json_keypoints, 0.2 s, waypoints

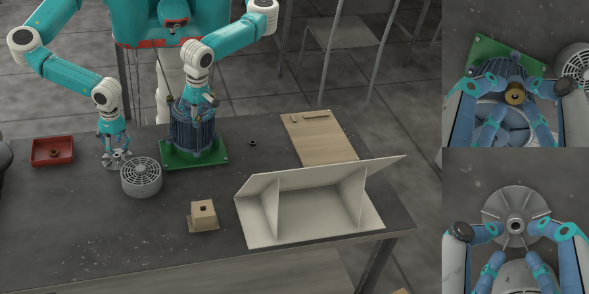R 456 -236 65, 0 0 -100, 36 93 0, 38, tips 0 -25 123, 26 0 123, 0 26 123, -25 0 123. L 538 18 221, 0 0 -100, 95 -33 0, 30, tips 0 22 123, 22 0 123, 0 -22 123, -22 0 123. Base. Camera 1606 -150 1118, -71 16 -69, 19 98 4
{"right": {"points": [456.2, -235.5, 185.5, 445.6, -262.7, 65.5, 466.5, -208.9, 65.4], "thumb": [0.0, -25.3, 122.7], "index": [26.0, 0.0, 122.8], "middle": [0.0, 25.8, 123.0], "ring": [-25.4, 0.0, 122.7]}, "left": {"points": [538.2, 18.5, 341.0, 561.8, 9.8, 221.0, 514.1, 26.3, 221.0], "thumb": [0.0, 22.2, 122.8], "index": [21.6, 0.0, 123.0], "middle": [0.0, -21.7, 122.8], "ring": [-22.0, 0.0, 123.4]}, "base": [0.0, 0.0, 0.000]}

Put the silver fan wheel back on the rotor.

{"right": {"points": [456.1, -236.1, 184.5, 446.0, -263.2, 64.6, 466.8, -209.3, 64.5], "thumb": [0.0, -25.2, 122.5], "index": [26.1, 0.0, 122.7], "middle": [0.0, 26.6, 123.0], "ring": [-25.5, 0.0, 122.7]}, "left": {"points": [538.6, 18.9, 340.8, 563.8, 22.4, 220.8, 513.0, 14.4, 220.9], "thumb": [0.0, 22.4, 122.6], "index": [22.4, 0.0, 122.2], "middle": [0.0, -22.8, 122.4], "ring": [-22.1, 0.0, 123.5]}}
